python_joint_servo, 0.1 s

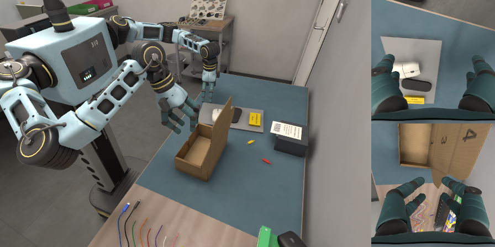R joints 73 31 -56 102 60 -104 51, 542 -114 1071, 38 4 -93, 92 10 38, 30, tips 19 -23 131, 19 23 131, -19 24 131, -19 -23 131. L joints 56 61 -62 98 74 -89 -48, 479 326 894, 0 0 -100, -16 99 0, 112, tips 18 76 125, 19 -76 125, -19 -76 125, -19 76 125. Torso joints 712. Base. Camera 724 -505 1467, -32 67 -67, 92 38 -6
right.servo_j([1.277, 0.543, -0.982, 1.778, 1.053, -1.809, 0.893])
right.gripper.move(0.030)
right.move_thumb(0.019, -0.023, 0.131)
right.move_index(0.019, 0.023, 0.131)
right.move_middle(-0.019, 0.024, 0.131)
right.move_ring(-0.019, -0.023, 0.131)
left.servo_j([0.982, 1.072, -1.086, 1.702, 1.296, -1.560, -0.846])
left.gripper.move(0.112)
left.move_thumb(0.018, 0.076, 0.125)
left.move_index(0.019, -0.076, 0.125)
left.move_middle(-0.019, -0.076, 0.125)
left.move_ring(-0.019, 0.076, 0.125)
torso.move(0.712)
base.move(0.000, 0.000, 0.000)

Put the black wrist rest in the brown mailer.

right.servo_j([1.278, 0.541, -0.984, 1.774, 1.052, -1.808, 0.892])
right.move_thumb(0.019, -0.023, 0.132)
right.move_middle(-0.019, 0.023, 0.131)
left.servo_j([0.982, 1.070, -1.086, 1.698, 1.296, -1.560, -0.849])
base.move(0.002, 0.002, -0.004)
